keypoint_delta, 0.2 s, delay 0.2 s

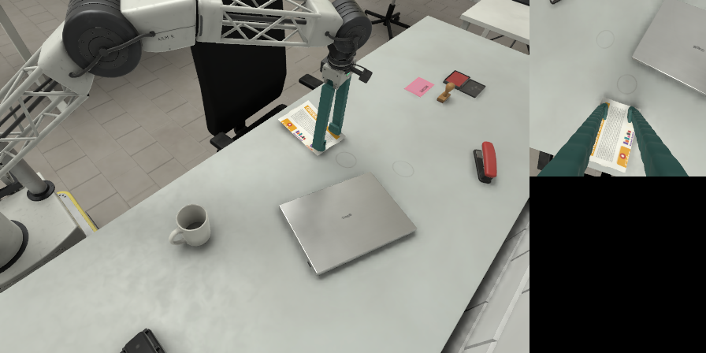R 244 750 758, 10 99 12, -66 16 -73, 66. Camera 1535, 3 79 61, 100 -4 0

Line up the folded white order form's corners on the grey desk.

R513507515474515470479489475
